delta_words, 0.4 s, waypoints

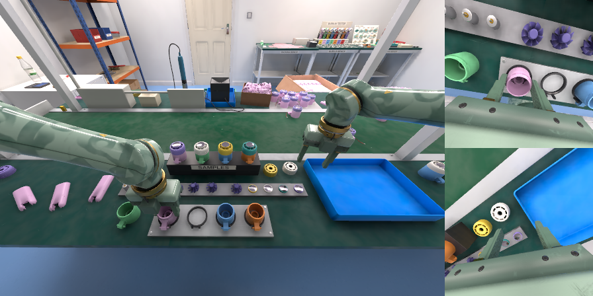R 298 361 336, 0 100 -1, 94 0 -34, 66. L -158 413 192, 1 100 0, 100 -1 -3, 49. Base. Head 0 42. Camera 455, 0 67 74, 100 0 0

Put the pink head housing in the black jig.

R right 0 L down 1 away 1 tipaway 0 open 13 B500500500 E500500
